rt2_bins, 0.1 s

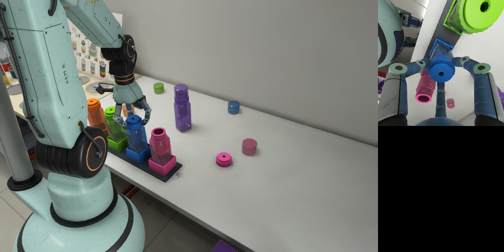R 234 93 160, 0 0 -100, 100 -5 0, 50, tips 0 -32 146, 29 16 146, -29 16 146. Base. Camera -244 -508 671, 64 49 -59, 58 -81 -5

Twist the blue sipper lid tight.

0 128 128 128 128 128 83 192 128 128 128 128 128 128 128 128 128 128 128 128
